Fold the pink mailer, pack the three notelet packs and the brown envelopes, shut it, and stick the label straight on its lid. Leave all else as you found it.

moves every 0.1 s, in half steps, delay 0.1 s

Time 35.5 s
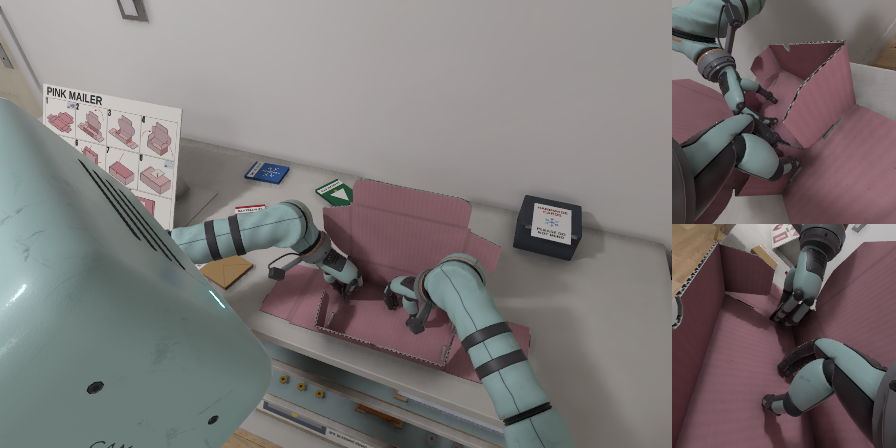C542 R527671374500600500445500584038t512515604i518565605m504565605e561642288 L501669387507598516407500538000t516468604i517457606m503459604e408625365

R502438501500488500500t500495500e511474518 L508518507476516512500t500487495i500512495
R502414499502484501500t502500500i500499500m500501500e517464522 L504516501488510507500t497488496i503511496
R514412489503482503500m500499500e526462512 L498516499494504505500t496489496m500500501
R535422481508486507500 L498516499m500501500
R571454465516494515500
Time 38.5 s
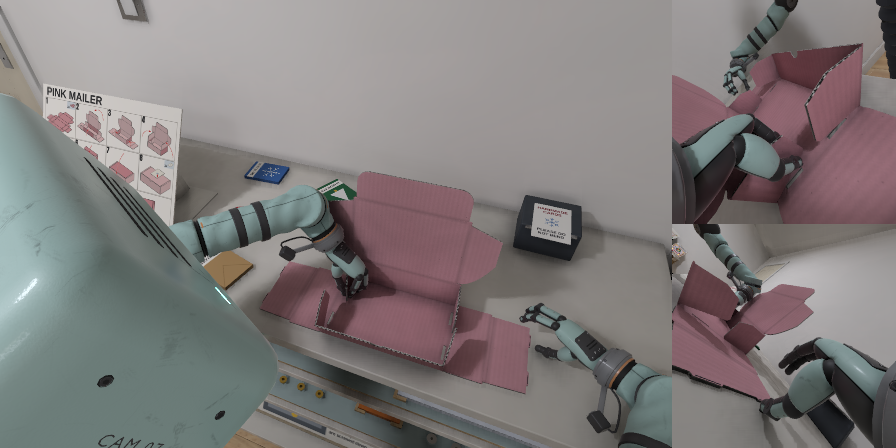C542 R584666359462571560462429560047t512510604i518569605m504569605e564650266 L503671388500600500412500547000t519469604i518459605m504462603e421622366

R502498501 L497490491512498495500t499468482
L496480486519498493500i498523486m501504497
R499496498500498500500 L495474488524500490500
R496496499 L495476488524500490500
R491496502 L495480490521500492500t498471483m499506495
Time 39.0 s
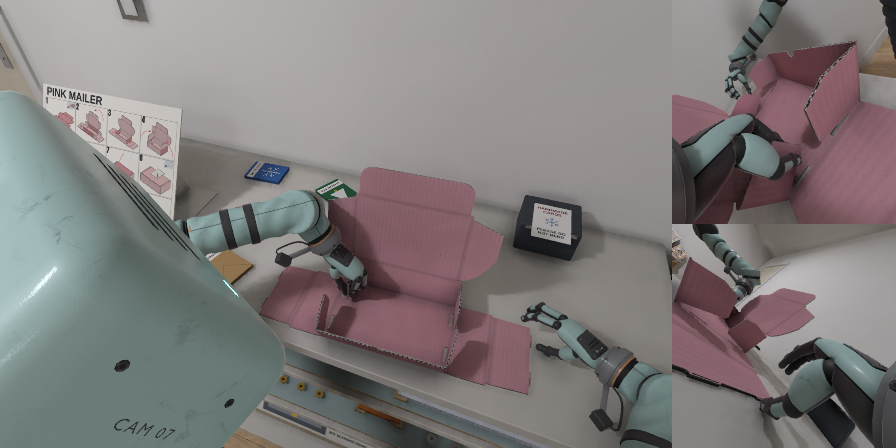C542 R584667359461571559461429559046t513510604i518569605m504569605e565650267 L503668387505599514411498546000t520467603i517458605m505462603e413622367

R484498504 L496488493512502495500
R477498506
R477498508 L498498499501500498500
R477498508 L498500499500500500500
L499504502493500504500
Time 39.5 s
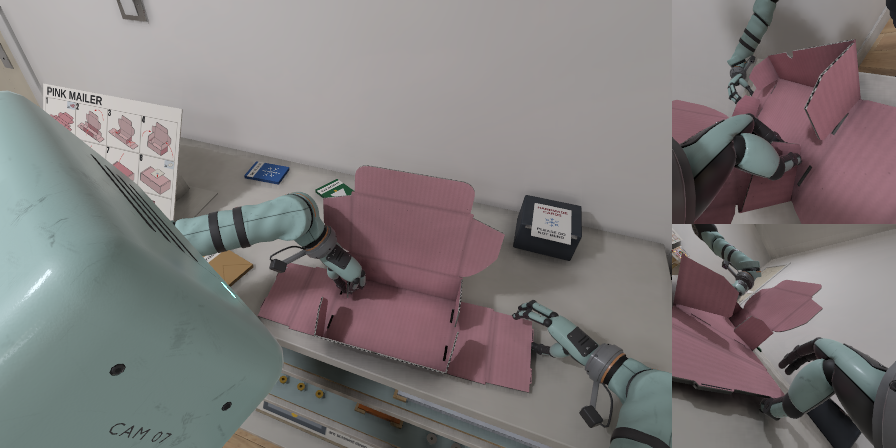C542 R581667361461571559461429559047t513510604i518569605m504569605e563651266 L502665386509597523411498546000t520466603i517458605m505462602e409622367

L501512504486500506500
R498498499 L502518509479500508500
L502520509476500510500
L500516506479498508500
L499514504486498506500
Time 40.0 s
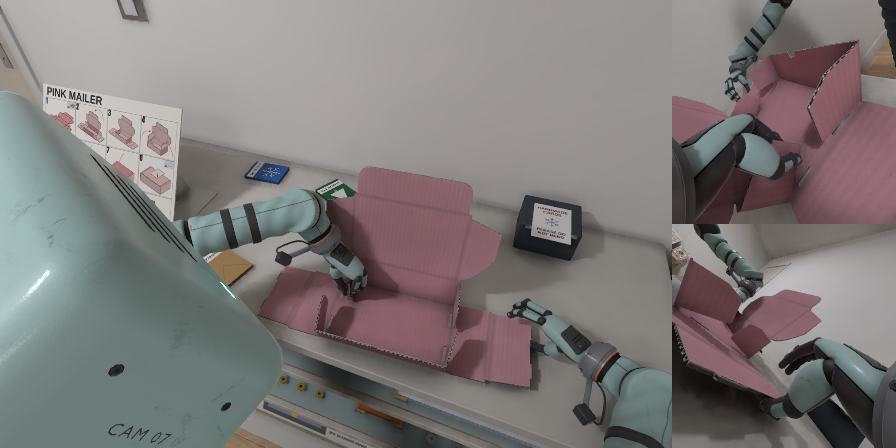C542 R579666361461571559461429559047t512510604i518569605m504569605e563651266 L503669387503600507412499547000t520466603i517458605m505463602e416622366

L498508501493500504500
hold
Lt496471484i497525485m499504498
Rt501500501
hold
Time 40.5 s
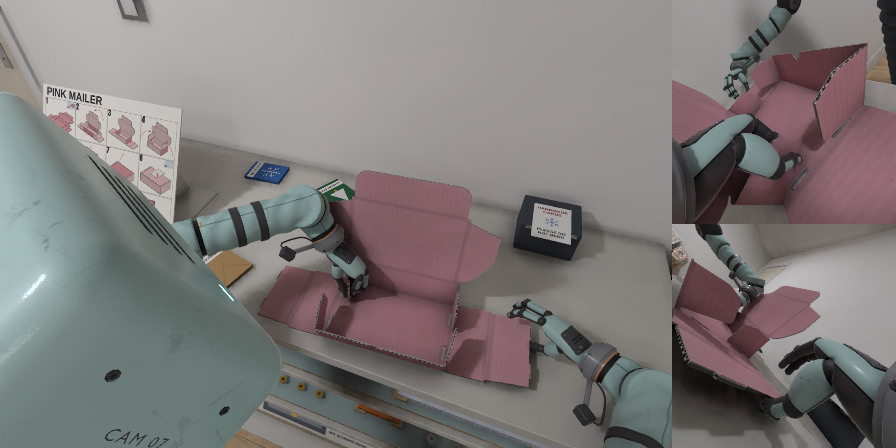C542 R579667361461571559461429559046t512510604i518569605m504569605e563651267 L503670387500600500411500546000t521467603i517458605m505463601e420621366

hold
L498512499t495475487i497520489m499503499
Rt501499500 L498516501t494478490i498518491m499502500
L496518501t493481492i498516492m499500501
L496520501t493483493i498515493m499499501
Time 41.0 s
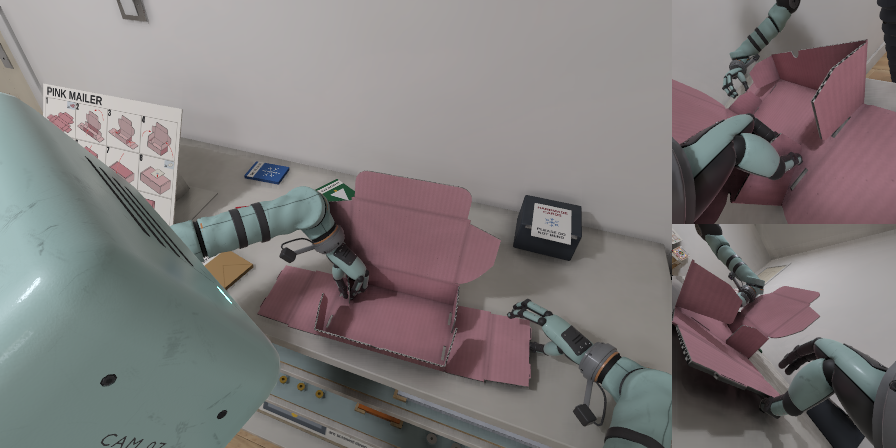C542 R579666361461571559461429559046t513510605i518569605m504569605e563651267 L503671387500600500411500546000t521467603i518458605m505464602e420622366

R498498501t501499499 L497518503t495483493i499514494
L495516503t495483493i499513494
Lt495484494i499512495
Lt495485494
hold
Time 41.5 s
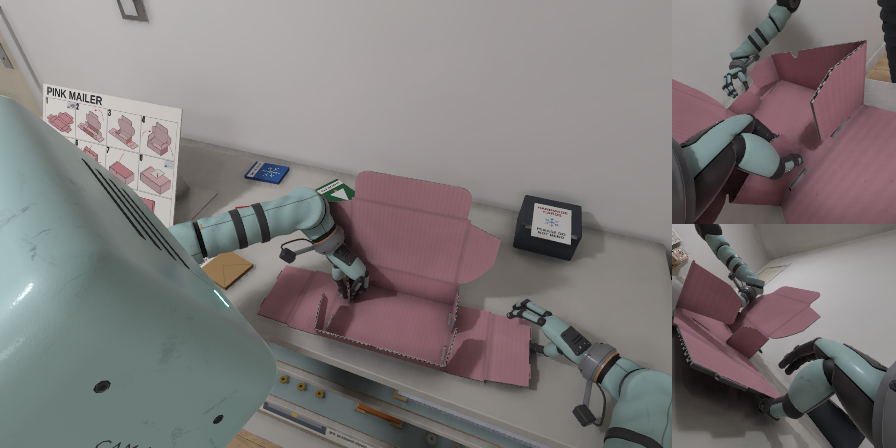C542 R579666361461571559461429559047t513510604i518569605m504569605e562651267 L503671387500600500411500546000t520467603i516459605m504463602e420622366

Lm500499500
Lt495486495i500511495
Rt499500500
hold
L496514501
R499496502t499500501
R496488505500498500500
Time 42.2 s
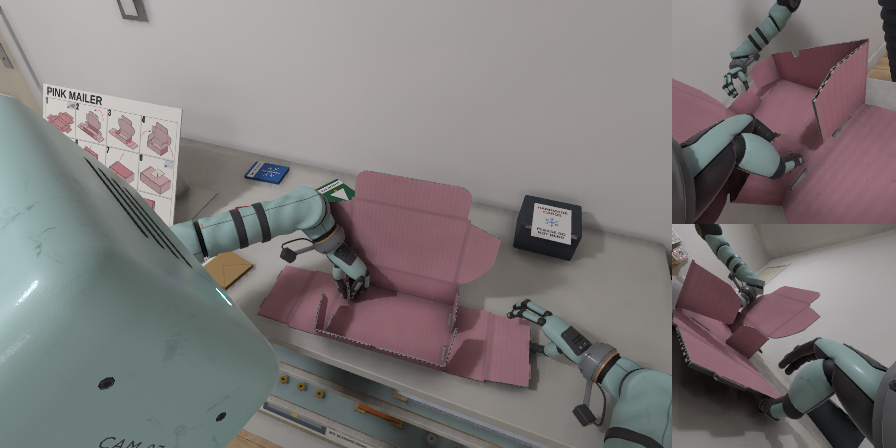C542 R579666361461571559461429559047t513509604i518569605m504569605e563651267 L503671387500600500411500546000t521468604i519459605m504462602e421622366

R493478508500494500500
R489460507499494498500
R482446505497494497500t500502500
R468434503492486493500
R453426503486478490500t501503499
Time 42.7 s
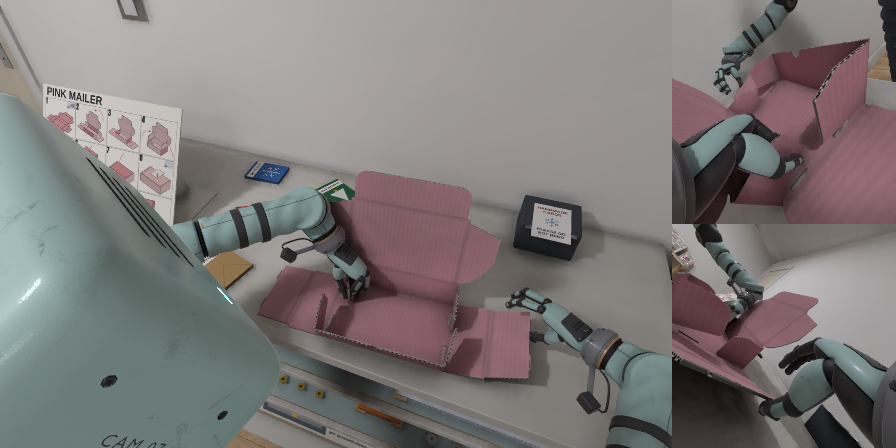C542 R576659362459572556458430558048t512508605i518569605m504569605e565649267 L503671387500600500411500546000t521468604i519459605m504462602e421622366

R436426506485474487500
R420432510484472485500
R411446511484470485500t501502500
R409460512488474486500
R421478518494484492500t502502500
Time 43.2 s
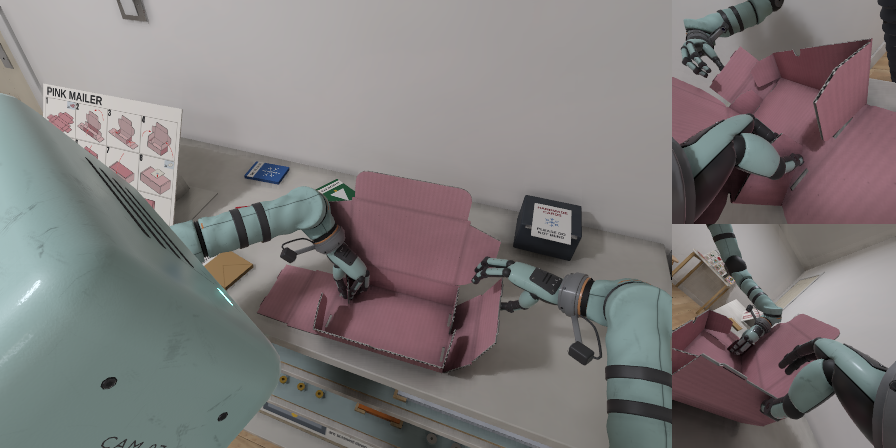C542 R558641363459584535435446554047t512510604i518569605m504569605e573640272 L503671387500600500411500546000t521468604i519459605m504462602e421622366

R435492520
R444500519e475516522
R451506519
R460510515
R472510510t501501501
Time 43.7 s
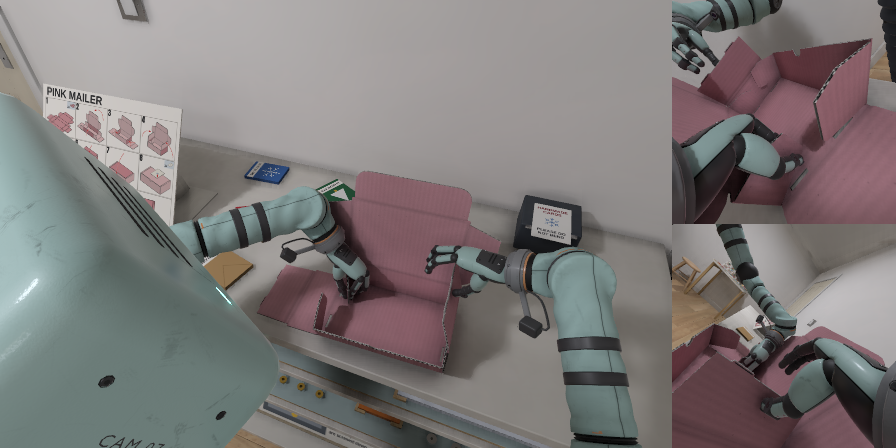C542 R540639368460587530430450551046t513511604i518569605m504569605e569641279 L503671387500600500411500546000t521468604i519459605m504462602e421622366

R498490501
R526468491
R540470485 L496510501
R550482479496504501500t501498500i500504500m500503500 L496504501
R574492447479520508500t501492500i500508500m500508500 L496500501
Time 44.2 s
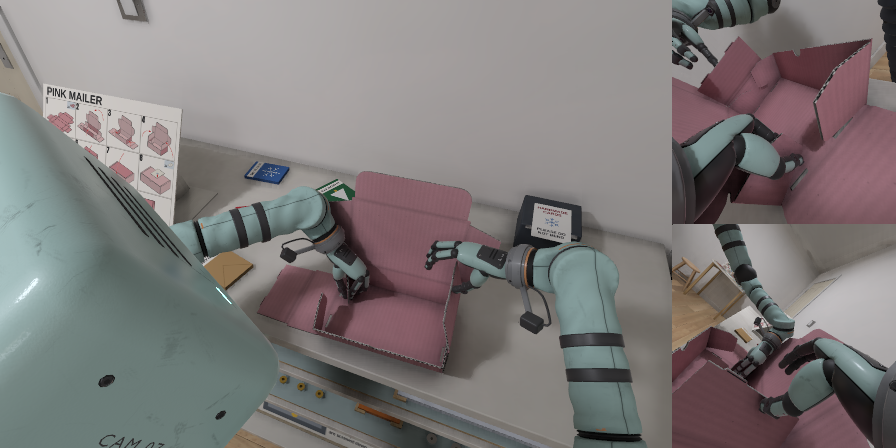C542 R543636367460586530430450551046t513510605i518569605m504569605e571639279 L503671387500600500411500546000t521468604i519459605m504462602e420622366

R593498413464540514500t501490499 L496496501
R587504405464558510500t501491499e538488378 L497496497
R572512411468572501500t499497500e523490373
R554526422470580495500t499500500e511486378 L497500497
R536540434468584495500e503484399
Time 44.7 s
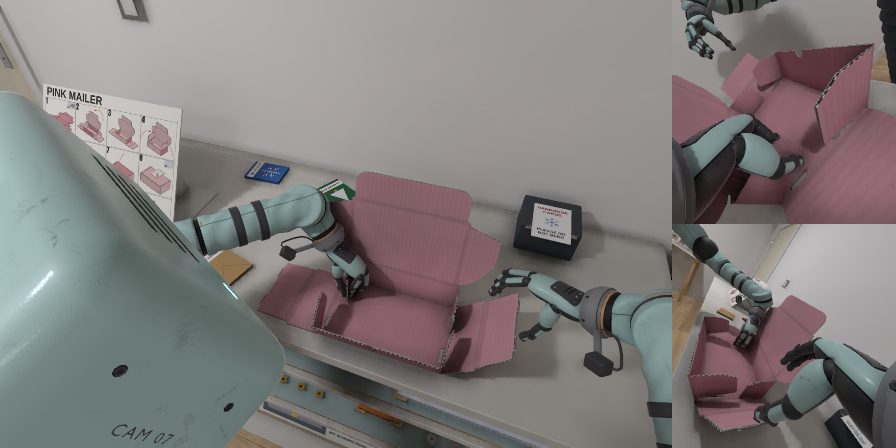C542 R565637346465591523464464586064t514500604i518576605m504577605e581635251 L503670387500600500411500546000t521469604i519460605m504462602e420621366

R513550448471584498500e493494427
R493556460477584501500e483514458
R480556477482580503500e474536490
R473550492491570503500e468550517
R480528498496542501500
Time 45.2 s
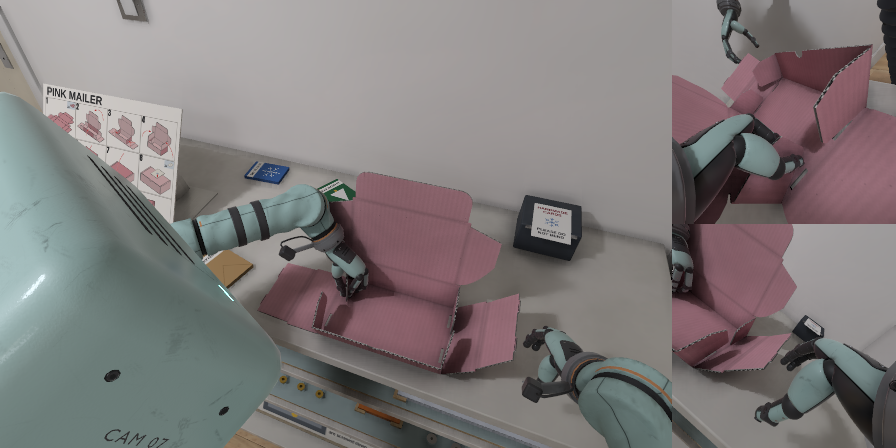C542 R569652333482596521539488591063t513502605i518577605m504577605e578636233 L503670387500600500411500546000t521470604i519460605m504462602e420621366

R492508500498514499500
hold
R498498499
Li498509496
hold
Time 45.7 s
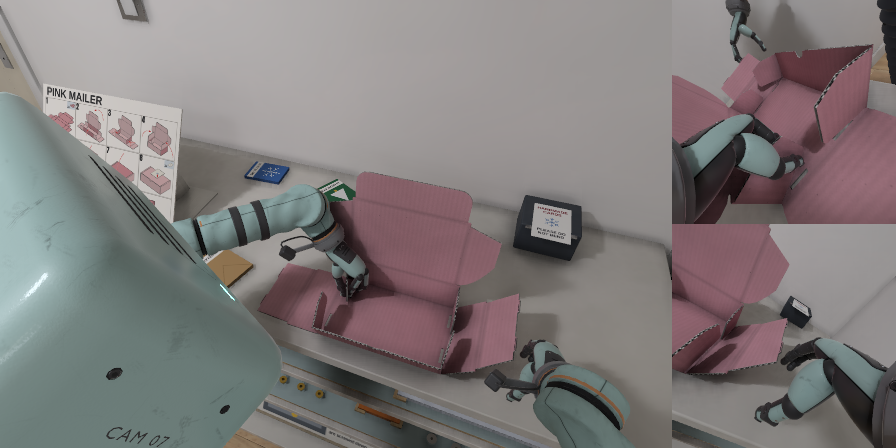C542 R567656333486596522556489582063t513502605i518577605m504577605e575641235 L503670387500600500411500546000t521470604i519460605m504462602e420621366

hold
hold
hold
R496496499
hold
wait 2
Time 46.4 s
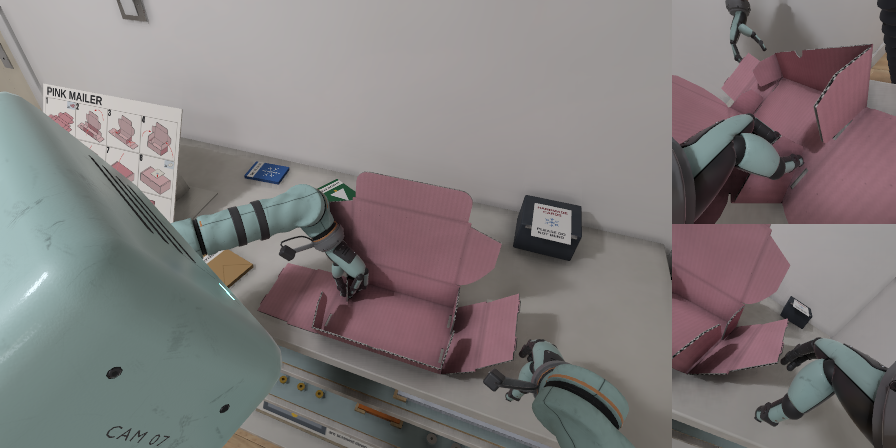C542 R566655333486597522555489583063t513502605i518577605m504577605e575641235 L503670387500600500411500546000t521469604i520459605m504462602e420621366

R466502496503512497500
R434506497509522492500
R424498509516522488500 Lt496484494i497511495
R425490521520520483500
R427490526523518480500
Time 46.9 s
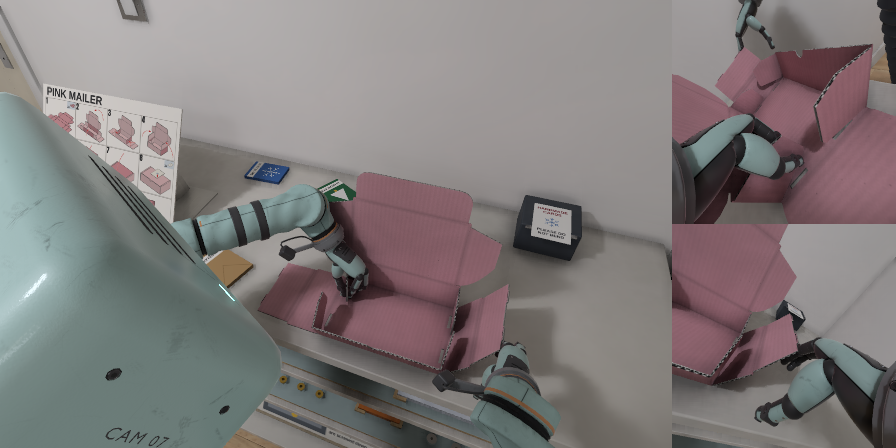C542 R554656335496595532566478572063t513502604i518577605m504577605e567650240 L503670387500600500411500546000t521469604i521459605m504462602e420621366

R431492528524514476500
R443494525519510470500t500505500i500497500m500498500
R455498524514506469500t500511500i500493500m500496500e477512541
R472500525507504475500t501518499i500489500m500494499e493502538
R485500523503500482500t501514500m500496500
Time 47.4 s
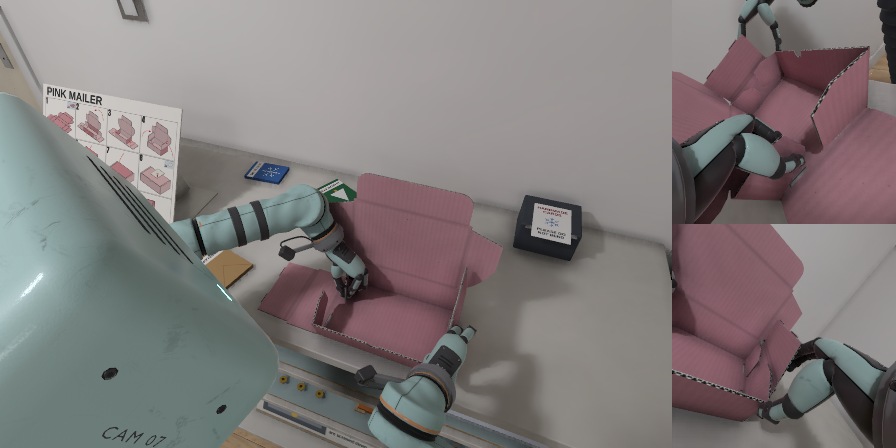C542 R539655343524585547563450559054t512507605i517573605m504574605e553660251 L503670387500600500411500546000t522470604i522460605m504462602e420621366

R489500522502496486500t501516498i500488499m500492499
R489502524498492491500t501510499m500492500
R489506524490486497500t502505499i501494500m500493500
R485508523480482504500t502500500i501497500m500497500 Lt496483493
R487510523467476511500t503497500i501498500
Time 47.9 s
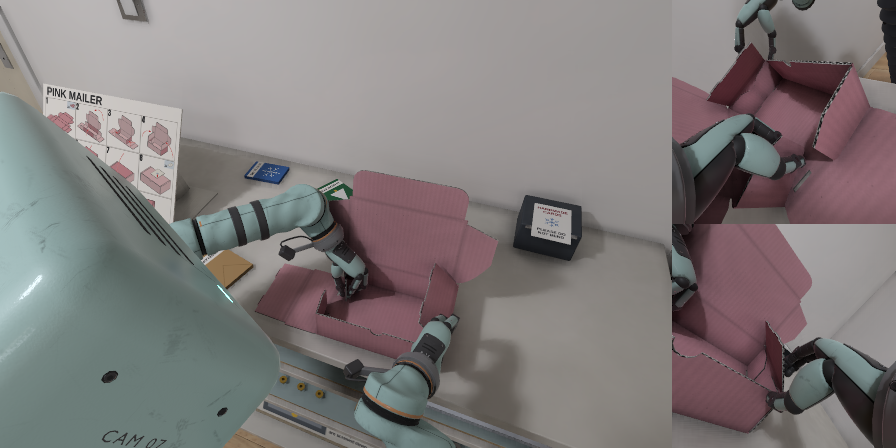C542 R536655349528584546555447565031t511520604i516564605m504564605e554659258 L503670388500600500411500546000t522471605i521461605m504462602e420621366

R493510523459470517500t502496500i501500500m500501500e514486538
R497510518454470520500e513484541
R500510515455472518500t501499500i501500500m500501501e503486545
R501512511466476515500i500499500m500500502e507486531
R505510506478480510500
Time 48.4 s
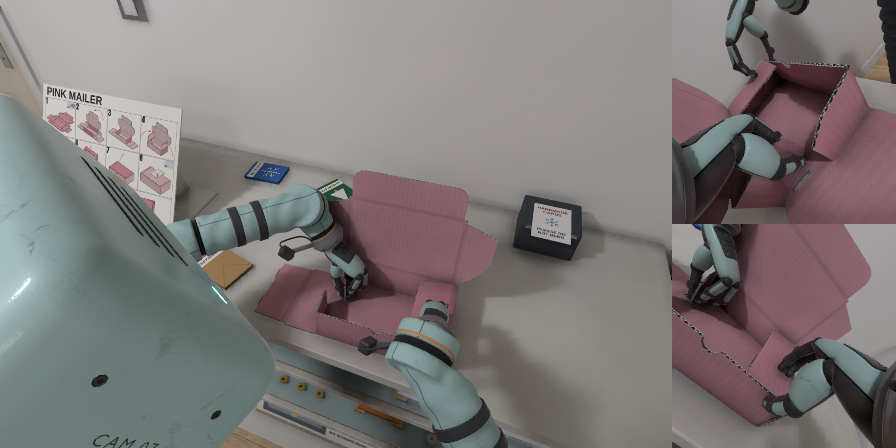C542 R534657352508598516540482590037t512514604i518564605m503563602e555656269 L502670388500600500411500546000t522471604i521461604m504462602e420621366

R506508502489488507500
hold
Ri500501500
Rt500502500 Lt497482494
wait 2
R502510499499478502500t500501500i500501500m500505503 L501504496t498472487i495514492m500503498
